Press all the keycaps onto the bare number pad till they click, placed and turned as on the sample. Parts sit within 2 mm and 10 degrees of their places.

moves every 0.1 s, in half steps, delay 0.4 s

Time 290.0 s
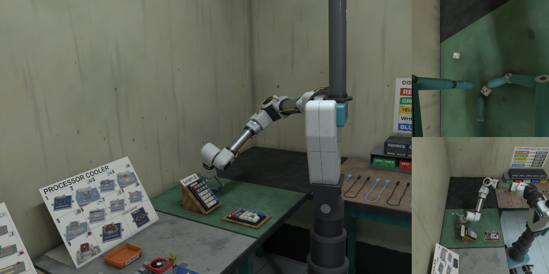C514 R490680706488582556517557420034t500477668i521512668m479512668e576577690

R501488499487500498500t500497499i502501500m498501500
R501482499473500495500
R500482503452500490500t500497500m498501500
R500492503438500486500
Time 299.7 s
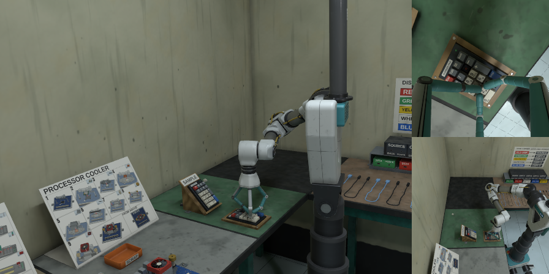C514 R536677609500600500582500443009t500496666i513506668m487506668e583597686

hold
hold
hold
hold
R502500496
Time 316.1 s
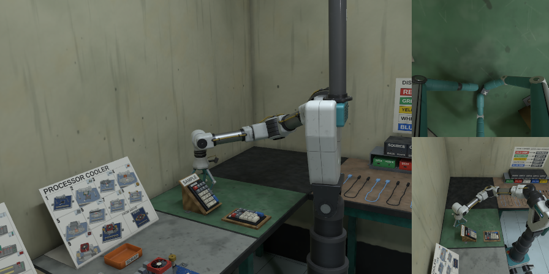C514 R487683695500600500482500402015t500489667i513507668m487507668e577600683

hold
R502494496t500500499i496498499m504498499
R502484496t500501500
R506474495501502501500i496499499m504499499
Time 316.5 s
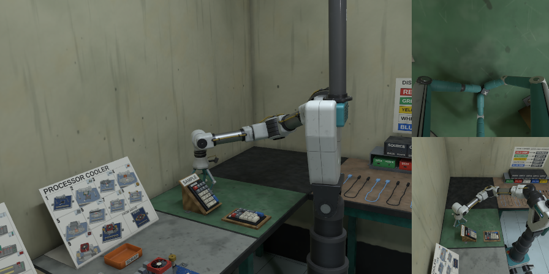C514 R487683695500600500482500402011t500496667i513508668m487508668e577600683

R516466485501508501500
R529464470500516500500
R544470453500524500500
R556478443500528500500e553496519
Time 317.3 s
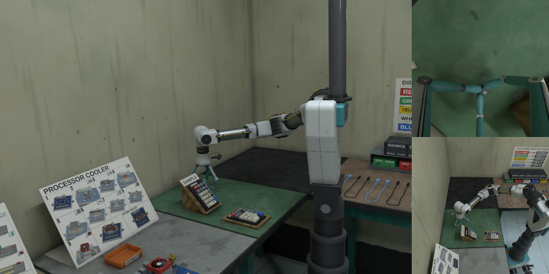C514 R491677691500600500473500404010t500496667i513506668m487506668e583599686

R565492417499528499500
R561492416499524499500
R556492410499518499500
R551492408499512499500
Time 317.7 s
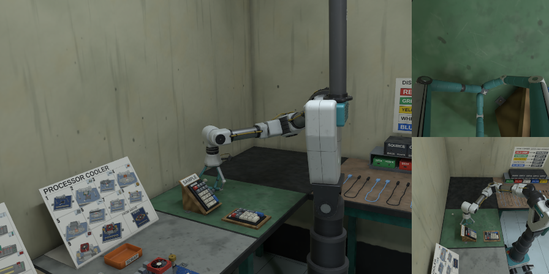C514 R503675679500600501455500411010t500496667i513506668m487506668e594599689

R546492405
R542492404
R539494401
R536492401500498500500
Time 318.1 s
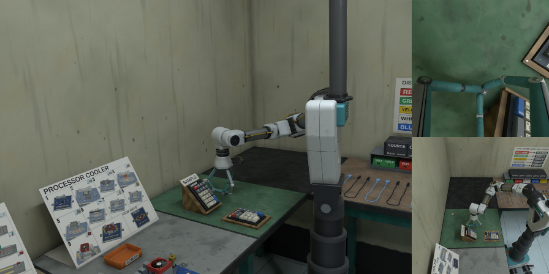C514 R514674664500600501441500419010t500496667i513506668m487506668e602600689

R536494401
R535492405500496500500
R532496411
R528500419499496499500e482522487
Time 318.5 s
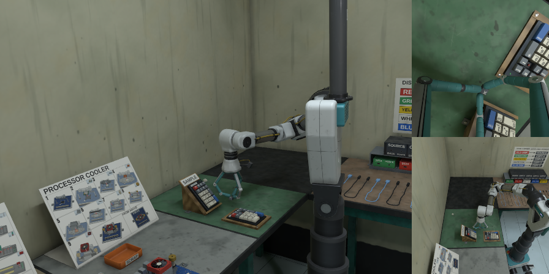C514 R521673647500600500439500421010t500496667i513506668m487506668e603603688

R522510439
R514516459
R508514479
hold
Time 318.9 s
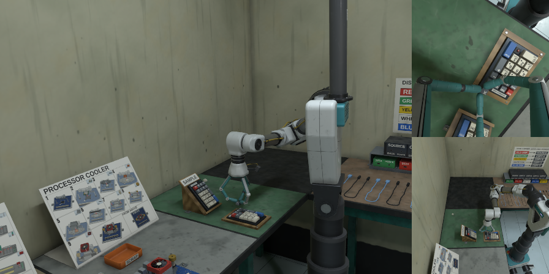C514 R528672631500600500441500420010t500496667i513506668m487506668e600608685

R502500496
hold
hold
R500502497
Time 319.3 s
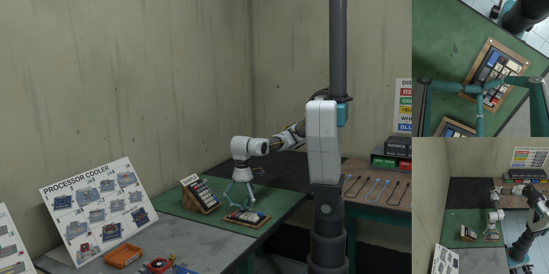C514 R531675622500600500441500419010t500496667i513506668m487506668e598612683

R499506499
R499508499
R500508497
R502506496
R502506496
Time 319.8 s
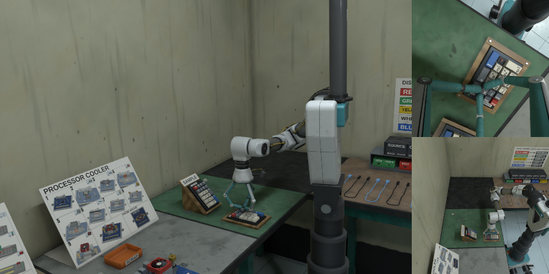C514 R531676622500600500441500419010t500496667i513506668m487506668e598612683

hold
hold
hold
hold
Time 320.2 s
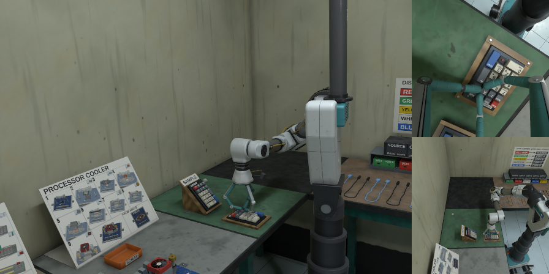C514 R530677622500600500441500419010t500496667i513506668m487506668e598613682

Rt500499500i498500499m503500499
Rt500493501i500501500m500501500
Rt500488501i502502500m498503500
Rt500488501i503503500m497503500
Rt500490501i503502500
Rt500493501
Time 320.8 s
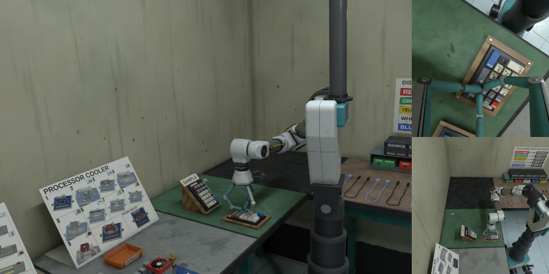C514 R530678622500600500441500419009t500495667i512506668m487506668e598613682

hold
Rt500501500
R500496497
R500494497t500503500
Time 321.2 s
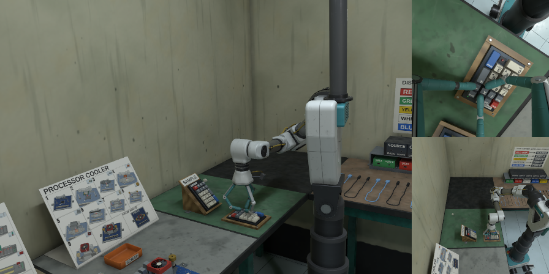C514 R531678622500600500441500419023t500482667i515509668m484509668e598613682

R499492496
R496490493
R495492491
hold
hold
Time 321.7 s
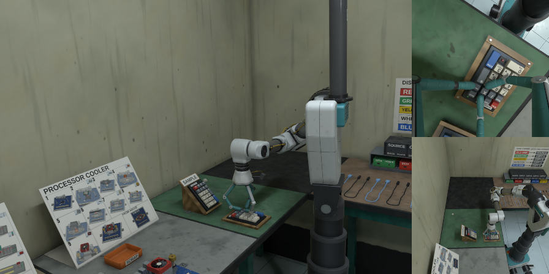C514 R531677622500600500441500419023t500481668i515509668m484509667e598613682

hold
hold
hold
hold
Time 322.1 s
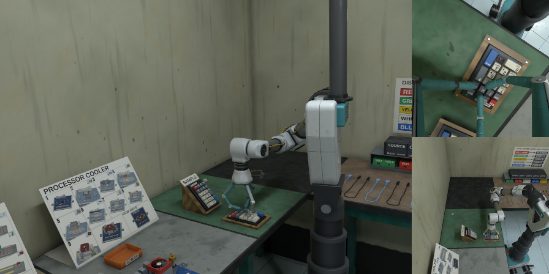C514 R530676621500600500441500419023t500482668i515509668m484509667e597613682

hold
R497498494t500504500i497498500m503499500
R495498491t500505500i496498500m504498500
R495498491t500505500i496498500m504498500
R497500494t500505500i496498500m504497500
Rt500505500i496497500m504497500
R500504497t500505500i496497500m504498500
R500506497t500505500i496497500m504498500
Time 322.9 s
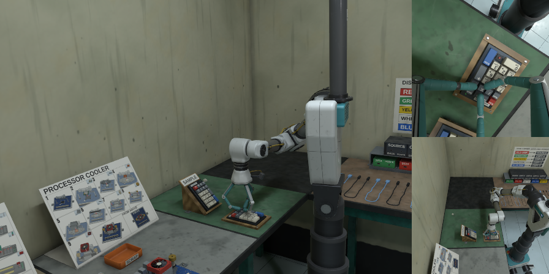C514 R529676620500600500441500419016t500487668i512507667m487507667e596613682

R502510496t500505500i496498500m504498500
R502512496t500500499i496498500m504498500
R500516494t500501500i499500500m501499500
R500516494t500503498i497499498m502499498
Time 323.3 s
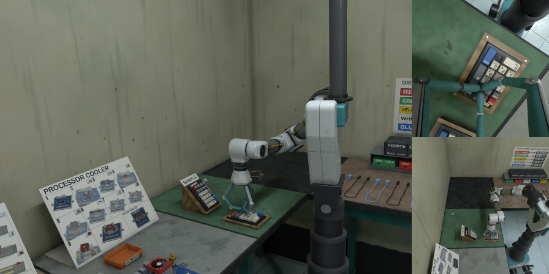C514 R529677620500600500441500419004t500493668i508504667m492505667e596614681

Rt500506497i494498497m505498497
R502508496t500507496i493496496m507496496
R500500494t500507497m507496497
R500492494
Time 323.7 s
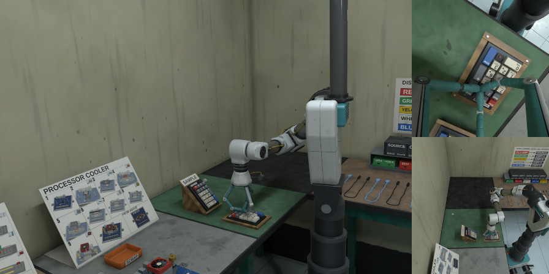C514 R529678620500600500441500419000t500493667i506503666m494503666e596614681

R500486494
R500486494
hold
hold
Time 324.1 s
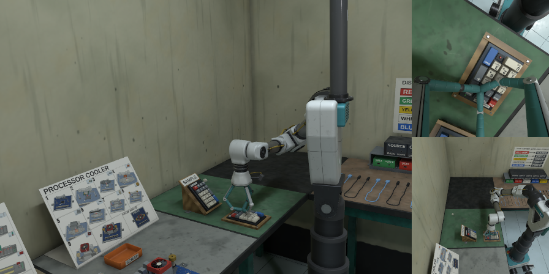C514 R529678621500600500441500419000t500494666i505501666m495502666e596614681

hold
hold
hold
Rt500505498i493498497m506497497
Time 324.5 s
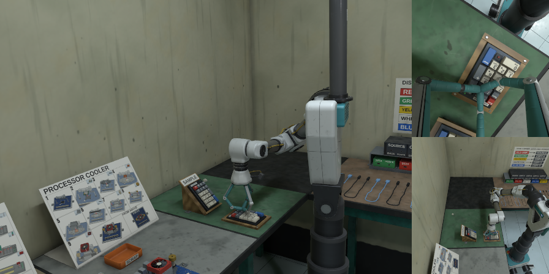C514 R529677620500600500441500419000t500495666i505502666m495503666e596614681

R500500497t500501500i498500500m502499500e508490500
Re511484498
Ri498500499e513476496
Re514472495
Re516468493
Re516464493
Rt500502499i497499499e516464493
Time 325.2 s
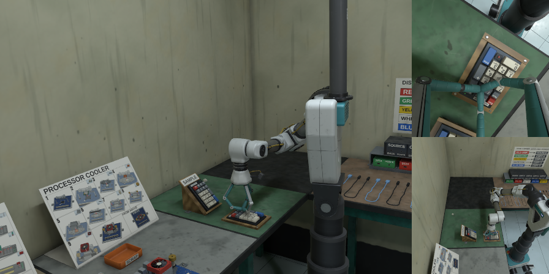C514 R529677620500600500441500419000t500494667i506503667m495503667e596613681

Re514464495
R501498499e513468496
Re511474498
Re510480499
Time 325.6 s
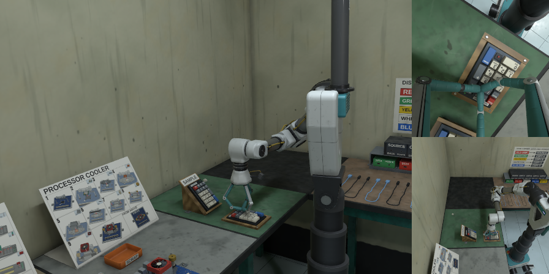C514 R529677620500600500441500419000t500494667i506503667m495503667e598608679

hold
R500496497
hold
hold
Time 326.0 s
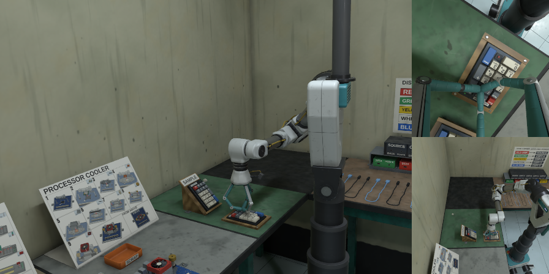C514 R529677620500600500441500419000t500494667i506503667m495503667e599602678

hold
R500494497
Re503504506
Re501514507
Re500522511
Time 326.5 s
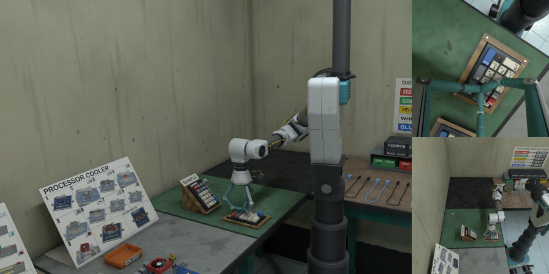C514 R529677620500600500441500419000t500494667i506503667m495503667e599601678

Re498526513
Re495528513
Re495530513
Re494530511
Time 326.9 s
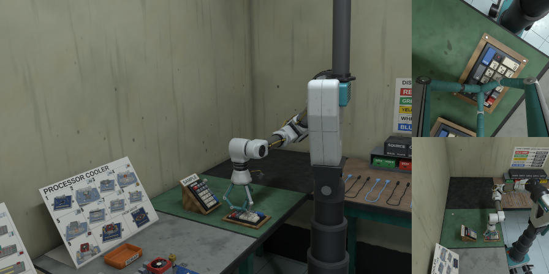C514 R529676620500600500441500419000t500494667i506503667m495503667e599603678

R500498497e494528511
Re495526510
Re497520508
R501500499
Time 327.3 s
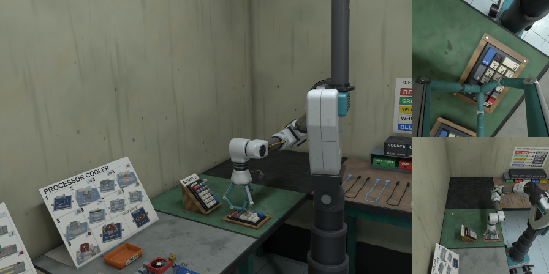C514 R529676620500600500441500419000t500494667i506503667m495503667e598607680

hold
hold
hold
hold
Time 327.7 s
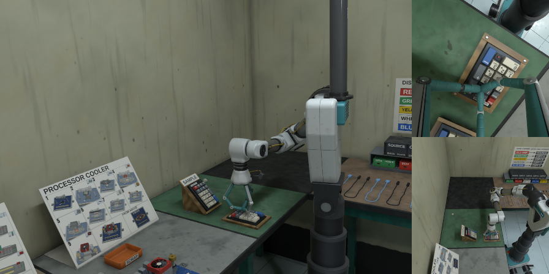C514 R529676620500600500441500419000t500494667i506503667m495503667e596613681

R500500497
Re510486499
Re513476496
Re514466495
Re514466495
Re514466495
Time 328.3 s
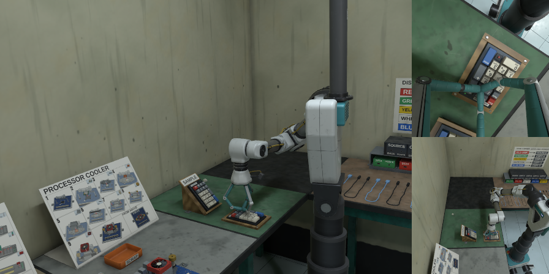C514 R529677620500600500441500419000t500494667i506503667m495503667e596613681

Re514470495
R503498497e513474496
R501496499e510482499
hold
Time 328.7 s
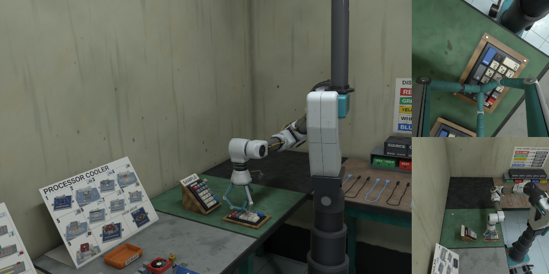C514 R529677620500600500441500419000t500494667i506503667m495503667e597609680

R500498497
hold
hold
hold
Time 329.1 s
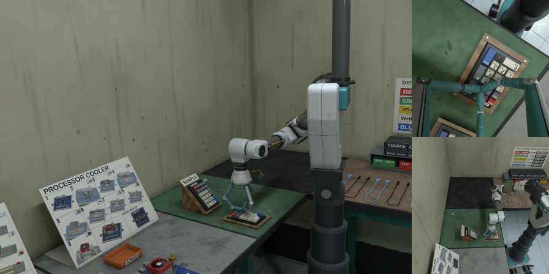C514 R529677620500600500441500419000t500494667i506503667m495503667e599604679

R495490521501488501500i498499499m501499499
R488484546503474503500t500495500i504502500m496502500
R477474578506456503500t500485500i512507500m487507500
R474468598507444502500t500485500i517510500m483509500
R469464614507436502500t500485500
R467466621508432500500
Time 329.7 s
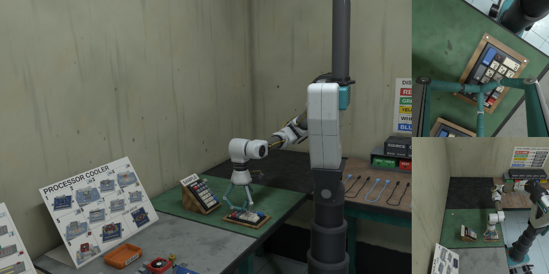C514 R529676621500600500443500418000t500494667i506503667m495503667e599604679

R463474622510426502500
R460486622511422500500m500501500
R457500622511420500500
R456510620513424499500
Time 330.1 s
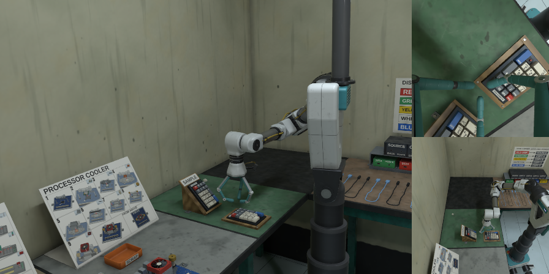C514 R524672637498600503471503404034t500478667i521512667m479512667e601594685

R456514620513436499500
R455514621511452500500
R453514623508472503500
R456514623507490504500
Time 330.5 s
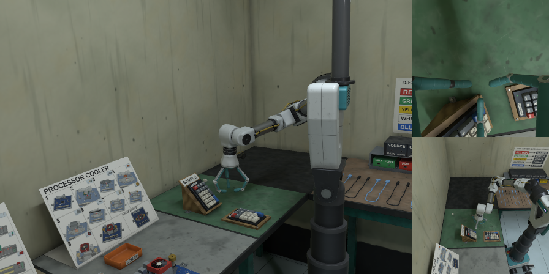C514 R517669660496600507517508402040t500474667i523513667m477513667e603585690

R455514621504504504500
R455514621504512504500
R453514623
R453514623
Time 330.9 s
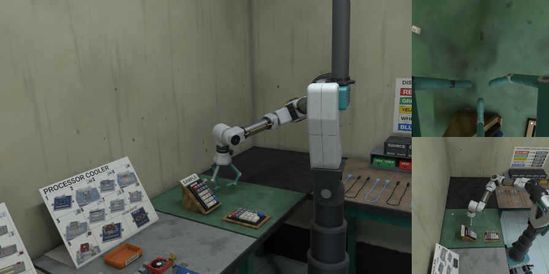C514 R508672682493599511547513413040t500474667i523513667m478513667e602582691

R455514621504498502500e434500482
R456512617504492502500
R459510606504488502500
R464508591503488500500
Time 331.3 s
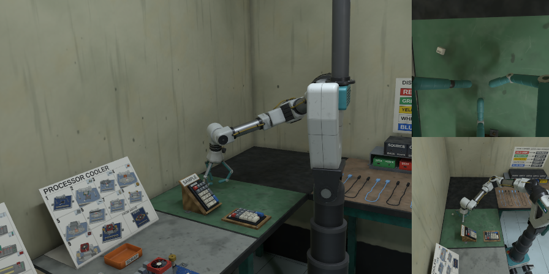C514 R500675705492599513544515411040t500474667i523513667m478513667e595582690

R473508568504490499500
R481508547504492499500
R491504525
hold
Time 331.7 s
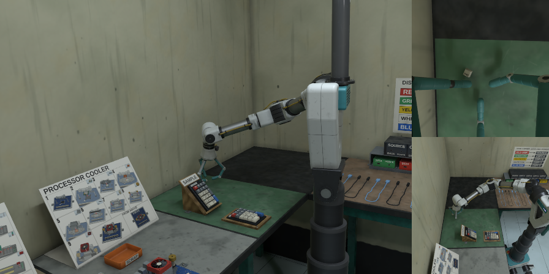C514 R491679729491599513548516414040t500474667i523513667m478513667e579583684

hold
hold
hold
hold
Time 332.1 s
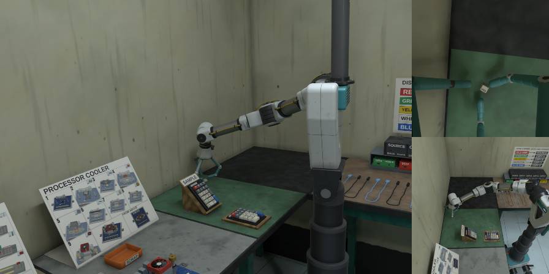C514 R487680737491599514551516416040t500474667i523513667m478513667e571583680

hold
R503494494
R504494493
hold
R504496496
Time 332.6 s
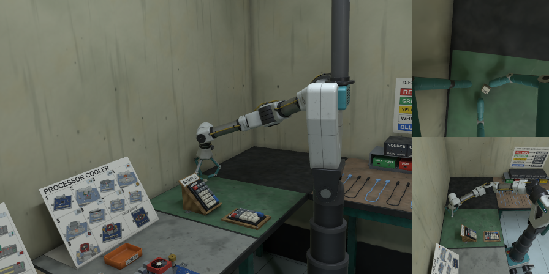C514 R487681738491598515551517416040t500474667i523513667m478513667e570583680

hold
hold
R502502496500498500500t500504500i496498500m504497500
R503506497500496500500
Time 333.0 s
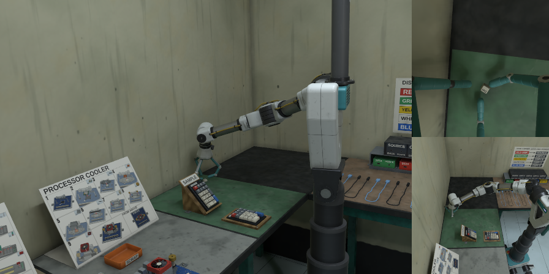C514 R488680737491598515551517416040t500474667i523513667m478513667e571583681

R503508497t500504500i496498500m504497500
R502504496t500504500i496498500m504498500
R502500496t500504500i496498500m504498500
Rt500504500i496498500m504498500
Rt500504500i496498500m504498500
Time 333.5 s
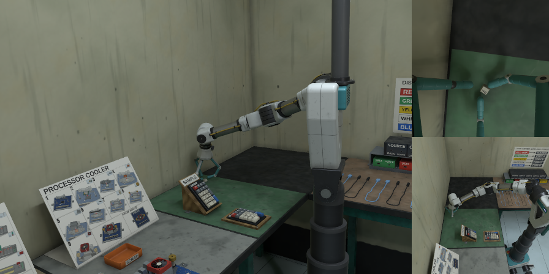C514 R488682737491599514553517417032t500477667i520511667m481511667e571583680

R502496496t500504500i496498500m504498500
Rt500504500i496497500m504498500
Rt500504500i500500501m500500501
Rt500504501m500501500
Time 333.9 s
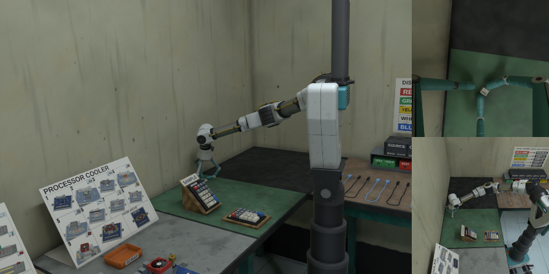C514 R488682737491599514553517417022t500482667i515509667m486508667e570584680

Rt500504501m500501500
Rt500505501
Rt500505500
Rt500506500
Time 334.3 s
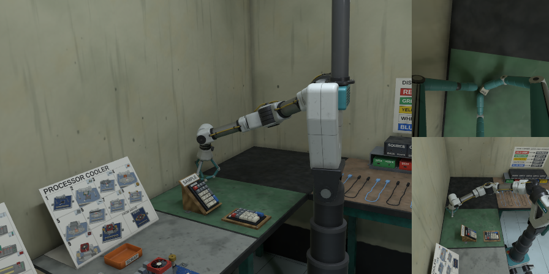C514 R487682737491599514553517417015t500487667i513507668m487507668e570584680

Rt500501499i498499499m501499499
R502494496t500500499m502499499
R502482496t500500499i496498499m504498499
R503468494
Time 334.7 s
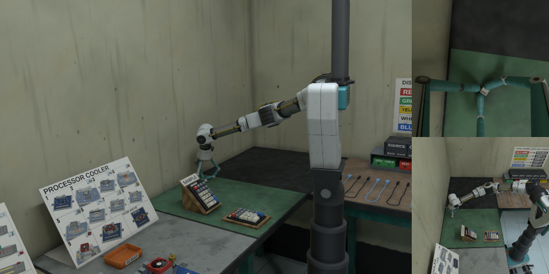C514 R487682737491599514553517417012t500494668i514508668m487508668e570584680

R507450490500502500500
R512444481500504500500i496499498
R518450464500510500500
R525464447499514501500
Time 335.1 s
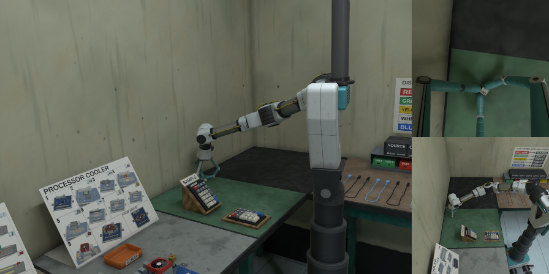C514 R487681737491599515553517417010t500495667i513507668m487507668e570584680

R531480430497518500500
R535488421497520500500e554496520
R540494414497522500500
R543496408497524500500
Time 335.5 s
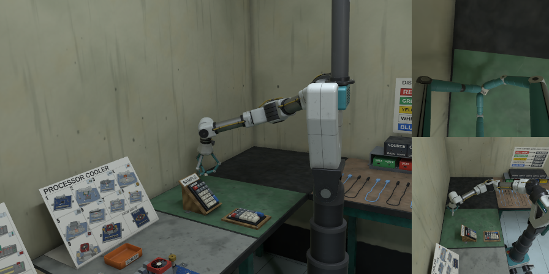C514 R489673734491598515550518415010t500495667i513507668m487506668e577580685

R546498403496526498500
R543496400496526498500
R546498397497526497500
R546498400499526499500
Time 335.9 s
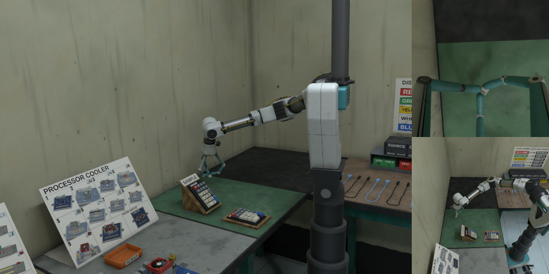C514 R496671720493599515539517409010t500495667i513506668m487506668e588580689

R546498400499526499500
R546498403499526499500
R543496403499526499500
R542498404499526499500
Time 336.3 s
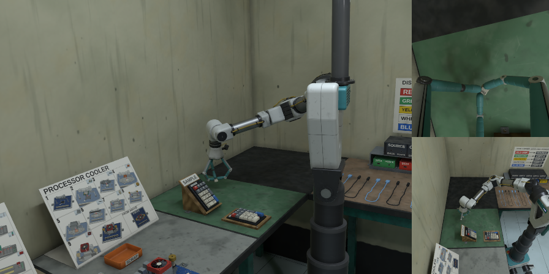C514 R504671702496599515523515404010t500495667i513506668m487506668e596581691

R542496407499526499500
R541498410499524499500
R540498411499524499500e509508497
R541498412499522499500
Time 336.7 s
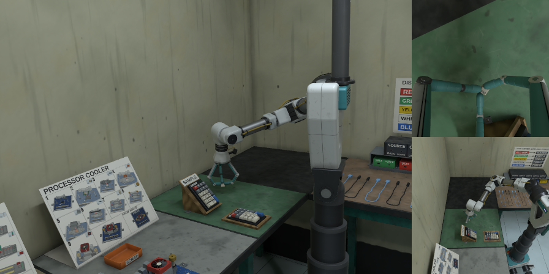C514 R512671685498599515508515401010t500495667i513506668m487506668e601582691

R540498414499522499500
R538498415499522499500
R536498418500522500500
R536498418501522499500
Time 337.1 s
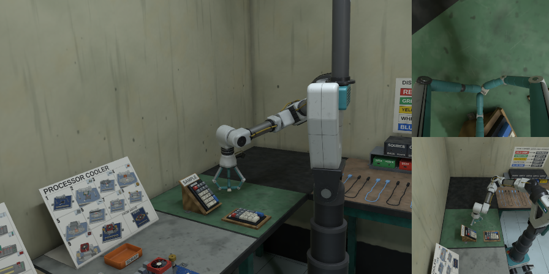C514 R519671670501599515493515401010t500495667i513506668m487506668e603585690

R535498421501520499500
R537498422500520497500
R534498425500520500500
R534498425500520500500
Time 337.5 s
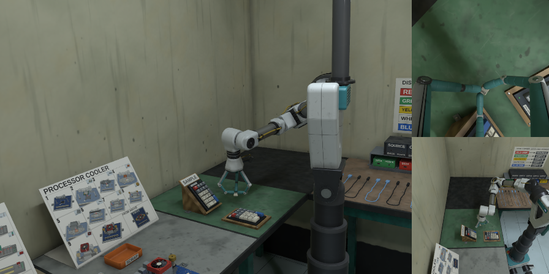C514 R526671655503599515479515403010t500495667i513506668m487506668e603588689

R532498426501520499500
R532498426501518499500
R532498429501518499500
R532498429501518499500
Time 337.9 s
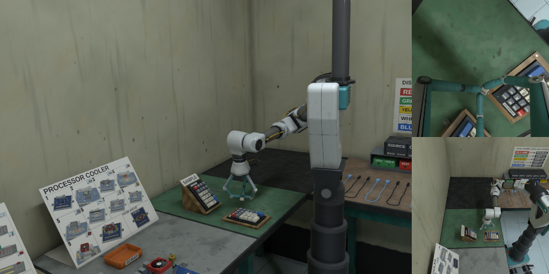C514 R532671642505599514467515407010t500495667i513506668m487506668e602593686

R531498430501518499500
R531500433501518499500e484526480
R531500433501518499500e475512488
R528504436500516500500e474508489
